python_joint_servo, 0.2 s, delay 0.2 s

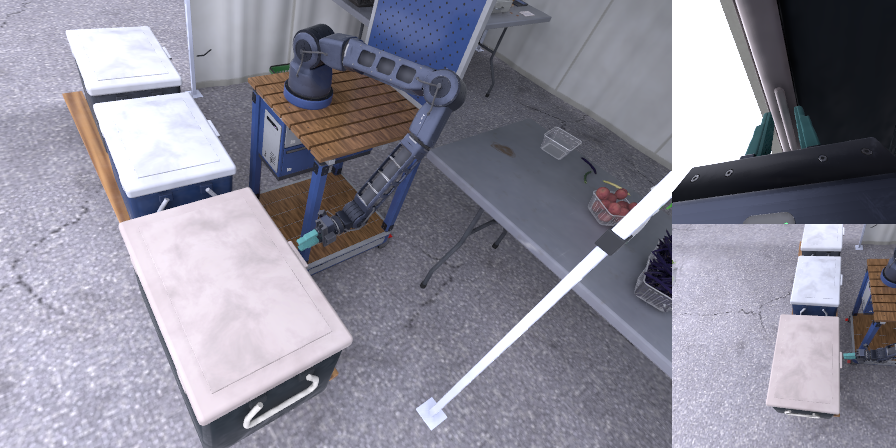R joints -108 77 -31 113 -83 44 93, 466 455 368, 97 -1 -25, -25 0 -97, 30. Camera 1043 1151 1444, -50 -48 -72, -81 56 18
arm.servo_j([-1.886, 1.342, -0.549, 1.972, -1.443, 0.768, 1.622])
arm.gripper.move(0.030)

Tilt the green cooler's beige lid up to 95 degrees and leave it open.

arm.servo_j([-1.878, 1.416, -0.571, 1.928, -1.431, 0.829, 1.638])
